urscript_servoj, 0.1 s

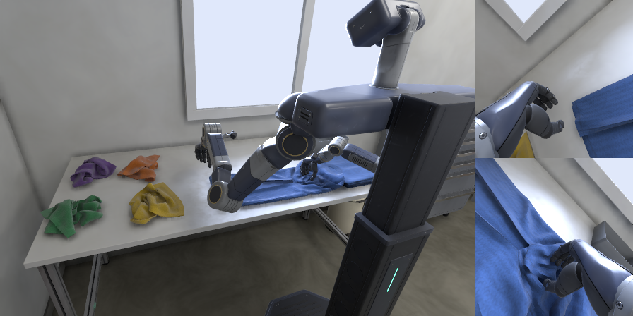R joints 75 28 -103 111 12 -68 26, 438 -139 832, 0 0 -100, 98 20 1, 38, tips 15 20 124, 21 73 125, 4 73 126, -13 74 122, -28 76 109. L joints 56 42 -54 87 33 -72 4, 571 335 910, 3 0 -100, -100 0 -3, 35, tips 15 -22 124, 21 -71 125, 4 -72 126, -12 -72 122, -28 -74 109. Torso joints 602. Base. Camera -480 598 1491, 83 -32 -46, -34 -94 4
servoj([1.3160, 0.4852, -1.8038, 1.9309, 0.2095, -1.1878, 0.4530]) # right
rq_move(154) # right
set_thumb([0.015, 0.020, 0.124]) # right
set_index([0.021, 0.073, 0.125]) # right
set_middle([0.004, 0.073, 0.126]) # right
set_ring([-0.013, 0.074, 0.122]) # right
set_little([-0.028, 0.076, 0.109]) # right
servoj([0.9689, 0.7376, -0.9345, 1.5131, 0.5710, -1.2575, 0.0623]) # left
rq_move(163) # left
set_thumb([0.015, -0.022, 0.124]) # left
set_index([0.021, -0.071, 0.125]) # left
set_middle([0.004, -0.072, 0.126]) # left
set_ring([-0.012, -0.072, 0.122]) # left
set_little([-0.028, -0.074, 0.109]) # left
set_torso([0.602])
set_base([0.000, 0.000, 0.0000])

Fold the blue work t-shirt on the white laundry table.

servoj([1.3214, 0.4850, -1.8103, 1.9285, 0.2082, -1.1830, 0.4532]) # right
rq_move(176) # right
set_thumb([0.015, 0.026, 0.124]) # right
set_index([0.021, 0.068, 0.125]) # right
set_middle([0.004, 0.067, 0.126]) # right
set_ring([-0.013, 0.068, 0.122]) # right
set_little([-0.028, 0.070, 0.109]) # right
set_index([0.021, -0.072, 0.125]) # left
set_base([0.000, 0.000, -0.0002])
